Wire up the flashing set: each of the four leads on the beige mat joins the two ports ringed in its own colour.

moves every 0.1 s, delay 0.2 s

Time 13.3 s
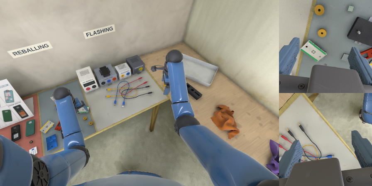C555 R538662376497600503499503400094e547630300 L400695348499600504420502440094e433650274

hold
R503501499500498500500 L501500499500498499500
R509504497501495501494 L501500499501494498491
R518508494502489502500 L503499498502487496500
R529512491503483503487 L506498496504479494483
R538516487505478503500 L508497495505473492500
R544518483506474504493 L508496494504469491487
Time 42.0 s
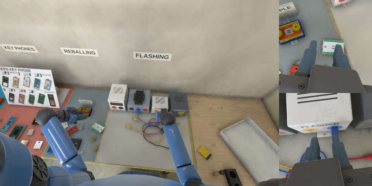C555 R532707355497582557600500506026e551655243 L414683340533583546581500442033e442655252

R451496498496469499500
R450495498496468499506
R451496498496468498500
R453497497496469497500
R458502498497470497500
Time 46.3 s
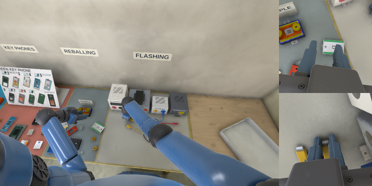C555 R478724352496600502541500591016e519629291 L414683340533583546581500442033e442655252

hold
hold
hold
hold
hold
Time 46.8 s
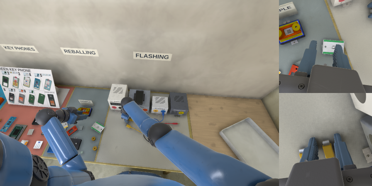C555 R477725352495600502541500591035e518629291 L414683340533583546581500442033e442655252

R501499501502500503500
R503496500504500507500
R507493496505500512500
R509490495507500517500
R510489495508500518500
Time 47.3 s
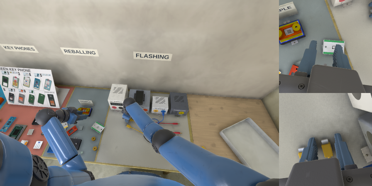C555 R479723352488599506541500591035e523634286 L414683340533583546581500442033e442655252

R509488495508500518500
R506491497506500514500
R504495498504500509500
R502497500502500505500
hold
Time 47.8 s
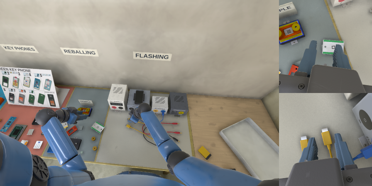C555 R483718350459589519541500591035e539649267 L414683340533583546581500442033e442655252

hold
hold
R499503501501497501500
R498507502501495502500
R498510502501495502500
